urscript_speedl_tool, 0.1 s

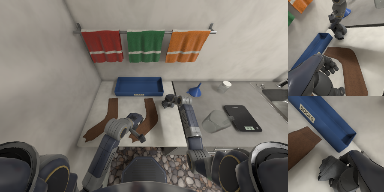R 198 677 445, -1 100 3, -24 -3 97, 20, tips 15 28 125, 21 63 126, 4 63 125, -13 58 121, -28 59 110. L -40 584 222, 0 100 0, -50 0 -87, 46, tips 15 -16 124, 21 -77 125, 4 -77 125, -12 -78 122, -28 -80 109. Base. Head 0 52. Camera 984, 0 79 62, 100 0 0

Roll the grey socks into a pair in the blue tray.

speedl(in_tool([0.004, 0.003, -0.069, 0.00, 0.00, 0.00]), a=5) # right
rq_move(211) # right
set_thumb([0.000, 0.000, 0.000]) # right
set_index([0.000, 0.000, 0.000]) # right
set_middle([0.000, 0.000, 0.000]) # right
set_ring([0.000, 0.000, 0.000]) # right
set_little([0.000, 0.000, 0.000]) # right
speedl(in_tool([0.000, 0.000, 0.000, 0.00, 0.00, 0.00]), a=5) # left
rq_move(132) # left
set_thumb([0.000, 0.000, 0.000]) # left
set_index([0.000, 0.000, 0.000]) # left
set_middle([0.000, 0.000, 0.000]) # left
set_ring([0.000, 0.000, 0.000]) # left
set_little([0.000, 0.000, 0.000]) # left
set_base([0.000, 0.000, 0.00])
set_head([0.00, 0.00])
